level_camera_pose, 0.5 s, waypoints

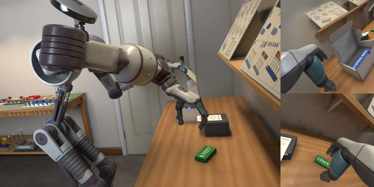R 168 359 897, 3 100 -1, 76 -3 -64, 78, tips 21 9 154, 30 107 155, 6 107 154. L 259 318 1597, 33 91 -26, -72 42 56, 99, tips 21 2 153, 30 -117 155, 6 -118 155. Base. Camera 495, -3 23 97, 99 13 0
R542590474503600499576497436078t500500500i500500500m500500500 L565579649533591474428542556099t500500500i500500500m500500500 B500500500

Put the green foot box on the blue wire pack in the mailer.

R550607463502600499576497435078
